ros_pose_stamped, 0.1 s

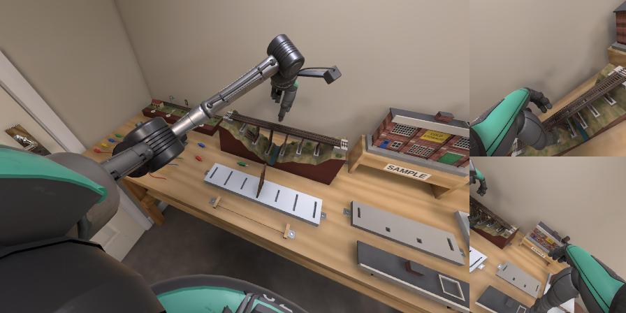R 392 -306 1268, 0 0 -100, 100 0 0, 96, tips 15 -12 123, 21 106 124, 4 106 125, -13 107 122, -28 104 102. L 593 92 1118, 1 3 -100, -100 0 -1, 44, tips 15 -17 125, 24 -77 126, 7 -76 125, -10 -40 66, -21 -39 60. Base. Head 24 46. Camera 82 33 1438, 62 28 -73, 41 -91 -1
right_pose: {position: {x: 0.3917, y: -0.3057, z: 1.2685}, orientation: {x: -0.707, y: -0.707, z: 0.000, w: 0.000}}
right_gripper: {position: 0.0960}
right_thumb: {thumb_x: 0.0150, thumb_y: -0.0120, thumb_z: 0.1231}
right_index: {index_x: 0.0211, index_y: 0.1056, index_z: 0.1242}
right_middle: {middle_x: 0.0040, middle_y: 0.1063, middle_z: 0.1253}
right_ring: {ring_x: -0.0125, ring_y: 0.1067, ring_z: 0.1216}
right_little: {little_x: -0.0281, little_y: 0.1044, little_z: 0.1022}
left_pose: {position: {x: 0.5932, y: 0.0916, z: 1.1181}, orientation: {x: -0.708, y: 0.707, z: 0.006, w: 0.015}}
left_gripper: {position: 0.0442}
left_thumb: {thumb_x: 0.0150, thumb_y: -0.0174, thumb_z: 0.1246}
left_index: {index_x: 0.0237, index_y: -0.0768, index_z: 0.1259}
left_middle: {middle_x: 0.0066, middle_y: -0.0764, middle_z: 0.1254}
left_ring: {ring_x: -0.0100, ring_y: -0.0399, ring_z: 0.0661}
left_little: {little_x: -0.0210, little_y: -0.0394, little_z: 0.0596}
base: {forward: 0.0000, left: 0.0000, turn_left: 0.000}
head: {pan: 0.419, tilt: 0.803}

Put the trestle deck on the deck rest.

right_pose: {position: {x: 0.3917, y: -0.3056, z: 1.2685}, orientation: {x: -0.707, y: -0.707, z: 0.000, w: 0.000}}
left_pose: {position: {x: 0.5965, y: 0.0918, z: 1.1118}, orientation: {x: -0.707, y: 0.707, z: 0.006, w: 0.015}}
left_gripper: {position: 0.0474}
left_thumb: {thumb_x: 0.0150, thumb_y: -0.0144, thumb_z: 0.1247}
left_index: {index_x: 0.0237, index_y: -0.0788, index_z: 0.1259}
left_middle: {middle_x: 0.0066, middle_y: -0.0794, middle_z: 0.1254}
left_ring: {ring_x: -0.0100, ring_y: -0.0397, ring_z: 0.0660}
left_little: {little_x: -0.0207, little_y: -0.0393, little_z: 0.0596}
